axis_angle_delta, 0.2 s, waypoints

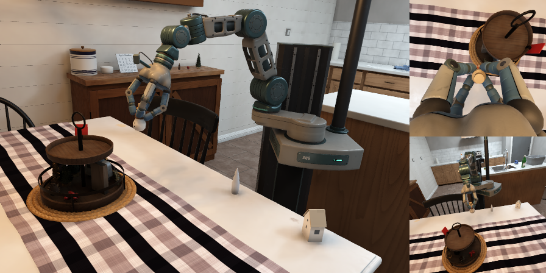R 301 -578 271, 38 -33 -86, -92 -17 -35, 22, tips 0 -18 157, 20 0 157, 0 23 157, -21 0 157. Camera 1236 -349 544, -94 -3 -34, -5 100 6

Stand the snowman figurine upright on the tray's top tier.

position: -1.0 -5.4 0.7; rotation: 0.02 0.10 -1.00 5.0; gripper: 0.7; thumb: 0.0 0.7 -0.3; index: -0.9 0.3 -0.3; middle: -0.1 -1.5 -0.7; ring: 1.0 0.3 -0.4
